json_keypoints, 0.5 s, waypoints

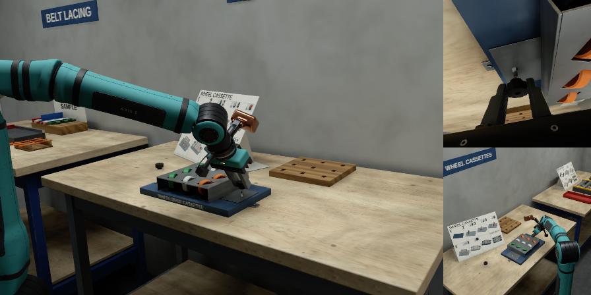R 658 -168 63, 51 21 -84, -37 93 1, 29. Camera 89 -1094 420, 47 85 -23, 87 -49 -4
{"arm": {"points": [597.0, -193.2, 163.1, 666.7, -191.0, 62.4, 648.6, -145.6, 62.7]}}

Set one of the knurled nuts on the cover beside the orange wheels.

{"arm": {"points": [597.4, -193.4, 156.6, 665.1, -186.6, 55.9, 650.7, -150.5, 56.2]}}
